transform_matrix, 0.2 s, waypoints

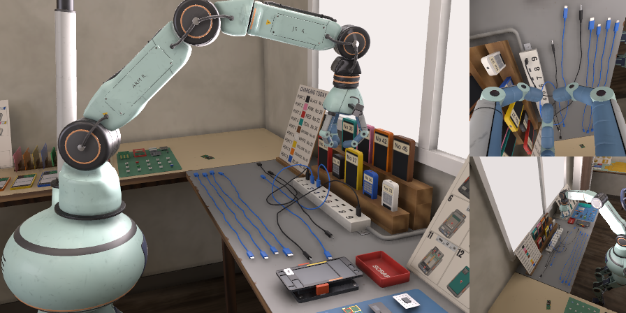R 544 -191 225, -4 9 -100, -70 71 9, 18, tips 0 -17 132, 15 8 132, -15 8 133. Base. Camera -63 -1049 515, 34 89 -29, 93 -37 -4
matrix: -0.711 -0.702 -0.036 0.544 -0.702 0.707 0.089 -0.191 -0.037 0.089 -0.995 0.225; gripper: 0.018; thumb: 0.000 -0.017 0.132; index: 0.015 0.008 0.132; middle: -0.015 0.008 0.133
base: 0.000 0.000 0.000

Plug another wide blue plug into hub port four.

matrix: -0.719 -0.694 -0.038 0.517 -0.694 0.714 0.087 -0.157 -0.033 0.089 -0.995 0.224; gripper: 0.017; thumb: 0.000 -0.016 0.132; index: 0.015 0.009 0.132; middle: -0.015 0.009 0.132
